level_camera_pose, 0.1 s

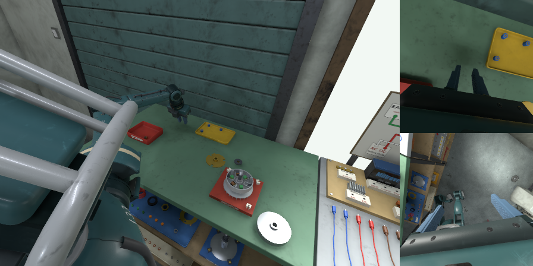R 207 311 -128, 0 100 0, 17 0 -98, 110. L -69 555 886, 18 93 33, 89 0 -46, 27. Base. Camera 633, 3 58 81, 100 -4 0
R552578218500600500517500402110 L483639472518593533589500454027 B500500500

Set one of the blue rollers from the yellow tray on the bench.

L496639477522588542589500454027
